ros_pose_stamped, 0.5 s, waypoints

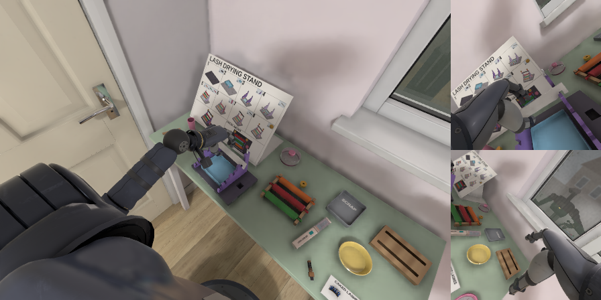R 378 -329 228, 32 12 -94, 88 32 34, 96, tips 15 -12 123, 24 105 125, 7 107 126, -10 40 65, -21 39 60. L 512 300 114, 33 -11 -94, -90 26 -35, 34, tips 14 -22 125, 24 -71 126, 6 -71 125, -10 -40 66, -22 -39 59. Base. Head 33 51. Camera 114 41 702, 52 34 -78, 54 -84 0
right_pose: {position: {x: 0.3779, y: -0.3292, z: 0.2284}, orientation: {x: 0.565, y: 0.806, z: 0.143, w: 0.100}}
right_gripper: {position: 0.0960}
right_thumb: {thumb_x: 0.0153, thumb_y: -0.0121, thumb_z: 0.1230}
right_index: {index_x: 0.0241, index_y: 0.1050, index_z: 0.1246}
right_middle: {middle_x: 0.0066, middle_y: 0.1065, middle_z: 0.1256}
right_ring: {ring_x: -0.0096, ring_y: 0.0401, ring_z: 0.0655}
right_little: {little_x: -0.0215, little_y: 0.0390, little_z: 0.0596}
left_pose: {position: {x: 0.5125, y: 0.2997, z: 0.1142}, orientation: {x: -0.589, y: 0.789, z: -0.143, w: 0.102}}
left_gripper: {position: 0.0344}
left_thumb: {thumb_x: 0.0144, thumb_y: -0.0217, thumb_z: 0.1245}
left_index: {index_x: 0.0236, index_y: -0.0710, index_z: 0.1258}
left_middle: {middle_x: 0.0064, middle_y: -0.0711, middle_z: 0.1253}
left_ring: {ring_x: -0.0100, ring_y: -0.0403, ring_z: 0.0658}
left_little: {little_x: -0.0217, little_y: -0.0387, little_z: 0.0592}
base: {forward: 0.0000, left: 0.0000, turn_left: 0.000}
head: {pan: 0.575, tilt: 0.898}

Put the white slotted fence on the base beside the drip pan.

right_pose: {position: {x: 0.3779, y: -0.3290, z: 0.2284}, orientation: {x: 0.565, y: 0.806, z: 0.143, w: 0.100}}
right_index: {index_x: 0.0241, index_y: 0.1059, index_z: 0.1242}
right_middle: {middle_x: 0.0066, middle_y: 0.1067, middle_z: 0.1256}
right_ring: {ring_x: -0.0096, ring_y: 0.0402, ring_z: 0.0654}
right_little: {little_x: -0.0209, little_y: 0.0390, little_z: 0.0592}
left_pose: {position: {x: 0.5120, y: 0.2864, z: 0.1128}, orientation: {x: -0.603, y: 0.797, z: -0.024, w: 0.022}}
left_gripper: {position: 0.0346}
left_thumb: {thumb_x: 0.0143, thumb_y: -0.0221, thumb_z: 0.1246}
left_ring: {ring_x: -0.0100, ring_y: -0.0403, ring_z: 0.0659}
left_little: {little_x: -0.0213, little_y: -0.0388, little_z: 0.0583}
base: {forward: 0.0000, left: 0.0000, turn_left: 0.001}
head: {pan: 0.572, tilt: 0.899}
